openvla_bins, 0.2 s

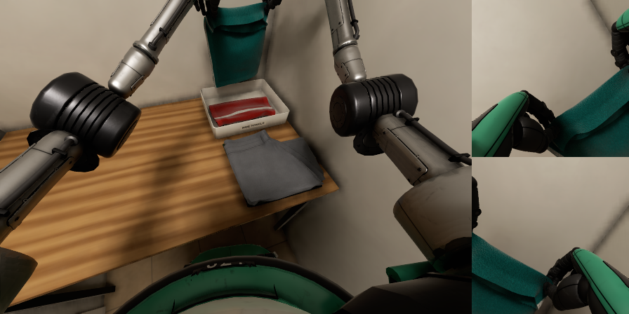R 102 -493 517, -28 8 96, -26 -97 1, 0, tips 16 46 121, 18 61 126, 4 59 125, -12 53 121, -28 54 109. L -70 -444 482, -6 3 100, 17 98 -2, 2, tips 18 -44 122, 20 -62 127, 5 -59 126, -13 -51 122, -28 -54 109. Base. Head -7 49. Camera 510, 1 -58 -81

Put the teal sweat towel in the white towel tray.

128 139 145 128 128 128 0 128 128 128 128 128 128 128 128 128 128 128 128 128 128 128 128 138 145 128 128 128 0 128 128 128 128 128 128 128 128 128 128 128 128 128 128 128 128 128 128 128 128
